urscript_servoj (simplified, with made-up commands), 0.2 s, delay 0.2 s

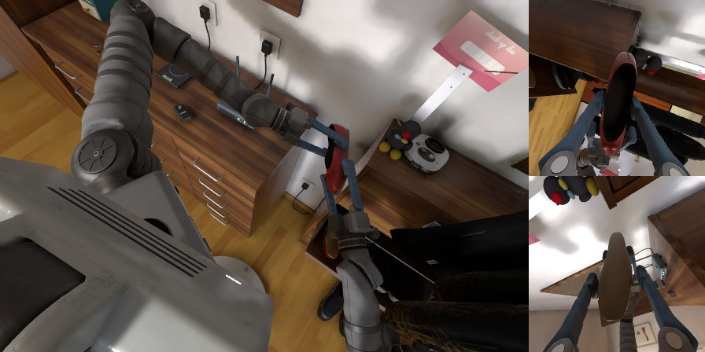R joints 25 32 -48 125 48 -23 -66, 474 79 1046, 46 89 5, -25 18 -95, 76. L joints 102 69 -127 127 -55 -14 -120, 529 141 1035, 62 -75 -24, 25 -10 96, 46. Camera 107 -50 1621, 31 34 -89, 84 -54 9
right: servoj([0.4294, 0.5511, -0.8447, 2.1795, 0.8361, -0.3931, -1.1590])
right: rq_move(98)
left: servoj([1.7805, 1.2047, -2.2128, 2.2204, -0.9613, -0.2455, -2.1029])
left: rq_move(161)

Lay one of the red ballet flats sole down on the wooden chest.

right: servoj([0.4092, 0.5985, -0.8372, 2.2109, 0.8423, -0.3679, -1.1666])
right: rq_move(84)
left: servoj([1.7844, 1.2040, -2.2148, 2.2212, -0.9577, -0.2465, -2.1052])
left: rq_move(182)
